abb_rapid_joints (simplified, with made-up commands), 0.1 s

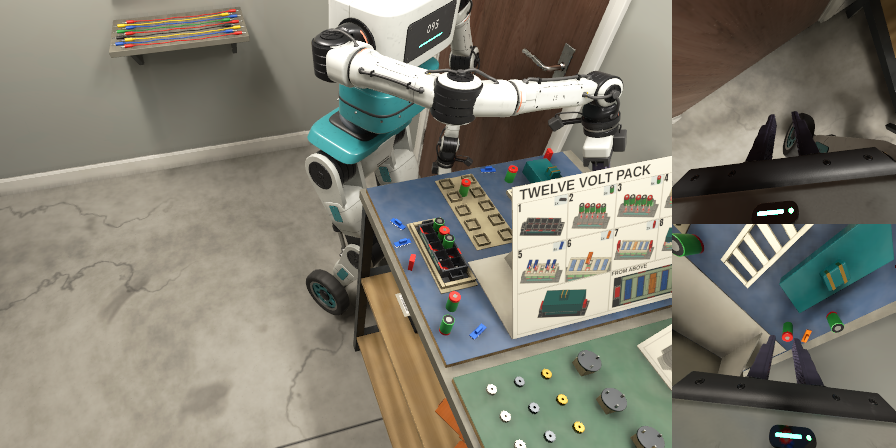R joints 95 4 -96 60 81 -71 -133, 645 16 948, 39 8 -92, -20 98 0, 32. L joints -1 37 -75 57 -159 23 -87, 110 330 369, 0 0 -100, 57 -82 0, 30. Torso joints 347. Base. Camera 689 -947 1672, -45 50 -74, 74 67 0
T_ROB_R: MoveAbsJ [95.1,3.5,-96.4,59.6,80.5,-71.0,-132.7], v10, fine, tool0;
T_ROB_R: g_MoveTo 32.0;
T_ROB_L: MoveAbsJ [-0.7,36.7,-75.4,57.2,-159.2,22.5,-86.6], v10, fine, tool0;
T_ROB_L: g_MoveTo 29.6;
Set_torso [347.5];
Set_base [0.0,0.0,0.0];

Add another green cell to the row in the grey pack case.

T_ROB_R: MoveAbsJ [94.3,2.2,-96.5,57.8,79.7,-69.8,-133.3], v100, fine, tool0;
